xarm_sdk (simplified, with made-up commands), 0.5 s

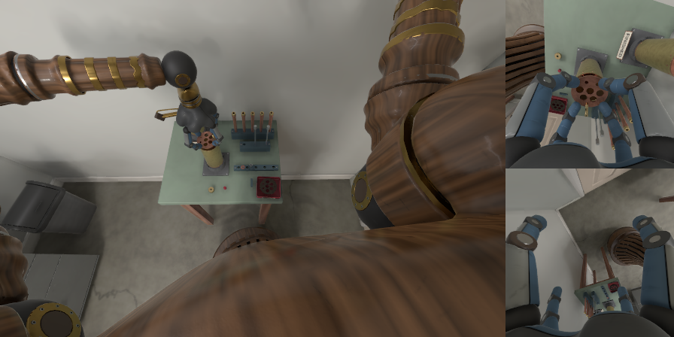R 108 -751 427, 0 0 -100, 0 100 0, 195, tips 0 -110 179, 109 0 179, 0 109 179, -109 0 179. L 543 -15 230, -1 0 -100, 81 59 -1, 57, tips 0 36 179, 40 1 179, 0 -40 179, -40 1 179. Base. Camera 94 -26 829, 39 -16 -91, -37 -93 0
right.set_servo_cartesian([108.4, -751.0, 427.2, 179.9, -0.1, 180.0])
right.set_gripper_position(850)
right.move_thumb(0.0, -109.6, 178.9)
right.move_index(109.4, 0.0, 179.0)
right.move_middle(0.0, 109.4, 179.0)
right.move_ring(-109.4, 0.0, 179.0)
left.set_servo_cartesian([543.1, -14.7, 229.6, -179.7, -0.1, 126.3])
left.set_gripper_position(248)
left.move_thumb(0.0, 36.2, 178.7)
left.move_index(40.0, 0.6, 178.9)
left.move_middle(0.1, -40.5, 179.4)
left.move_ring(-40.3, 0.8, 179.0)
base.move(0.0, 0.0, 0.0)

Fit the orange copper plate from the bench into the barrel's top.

right.set_servo_cartesian([108.0, -751.1, 427.2, 179.9, 0.0, 180.0])
left.set_servo_cartesian([543.6, -14.4, 219.0, -179.8, 0.0, 126.3])
left.set_gripper_position(184)
left.move_thumb(0.0, 26.2, 174.7)
left.move_index(24.0, 0.3, 172.9)
left.move_middle(0.1, -22.8, 172.4)
left.move_ring(-24.4, -0.5, 172.9)
base.move(0.0, -0.1, 0.0)
